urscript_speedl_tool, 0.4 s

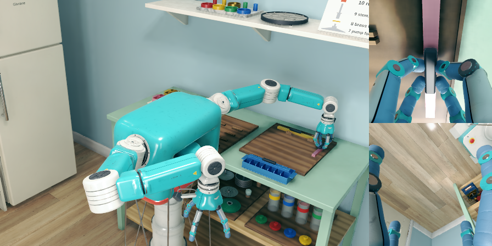R 80 800 955, 0 100 0, 59 0 81, 126, tips 0 -73 123, 72 0 123, 0 72 123, -72 0 123. L 692 974 1757, -1 100 0, 99 1 10, 17, tips 0 15 122, 16 0 123, 0 -16 123, -16 0 123. Base. Camera 1006, 1 44 90, 100 -2 0

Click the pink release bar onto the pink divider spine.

speedl(in_tool([0.000, 0.000, 0.000, 0.00, 0.00, 0.00]), a=5) # right
rq_move(0) # right
set_thumb([0.000, 0.000, 0.000]) # right
set_index([0.000, 0.000, 0.000]) # right
set_middle([0.000, 0.000, 0.000]) # right
set_ring([0.000, 0.000, 0.000]) # right
speedl(in_tool([0.001, -0.001, -0.078, 0.00, 0.00, 0.00]), a=5) # left
rq_move(250) # left
set_thumb([0.000, 0.008, 0.008]) # left
set_index([0.011, 0.000, 0.015]) # left
set_middle([0.000, -0.011, 0.015]) # left
set_ring([-0.011, 0.000, 0.015]) # left
set_base([0.000, 0.000, 0.000])
